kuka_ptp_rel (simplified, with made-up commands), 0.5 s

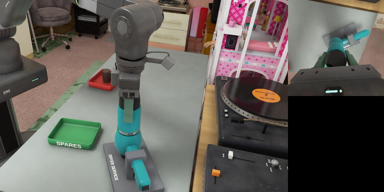R joints -1 59 37 -1 82 148, 774 -64 974, 0 0 -100, 55 -84 0, 59. Torso joints 456. Camera 1101 -506 1356, -46 72 -52, 82 57 5

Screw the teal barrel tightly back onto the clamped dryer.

PTP_REL {A1 -0.09, A2 -0.07, A3 0.14, A4 -0.01, A5 -0.07, A6 10.16}
GRIP(69.5)
